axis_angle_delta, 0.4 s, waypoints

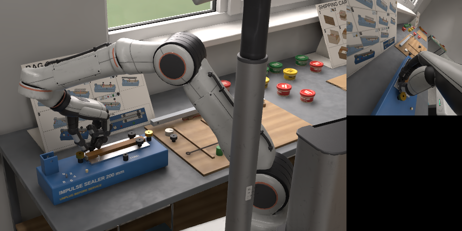R 558 284 100, 1 -7 -100, 23 -97 8, 17, tips 22 46 177, 34 84 179, 9 85 178, -14 57 93, -30 56 84. Base. Camera -729 631 887, 80 -39 -47, -43 -90 1

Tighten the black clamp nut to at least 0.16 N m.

position: 0.0 0.1 0.0; rotation: -0.03 -0.01 -1.00 9.0; gripper: 0.0; thumb: 0.2 2.8 -0.9; index: -0.3 -1.2 -0.5; middle: -0.1 -1.3 -0.6; ring: -0.1 0.1 -0.6; little: 0.1 0.1 -0.6
base: 0.0 0.0 0.0
